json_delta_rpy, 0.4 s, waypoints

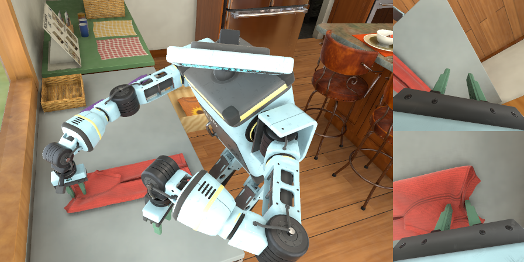R 643 -96 816, -10 1 -99, 98 -16 -10, 31. L 453 263 990, 0 0 -100, 82 58 0, 40. Base. Camera 628 698 1741, -39 -65 -65, -88 48 5

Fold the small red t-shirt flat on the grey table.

{"right": {"position": {"x": -7.3, "y": 0.3, "z": -3.1}, "rotation": {"roll": 0.0, "pitch": 0.7, "yaw": -0.1}, "grip": 0.18}, "left": {"position": {"x": 0.3, "y": 0.3, "z": 0.0}}, "base": {"forward": 0.0, "left": -0.1, "turn_left": 0.0}}
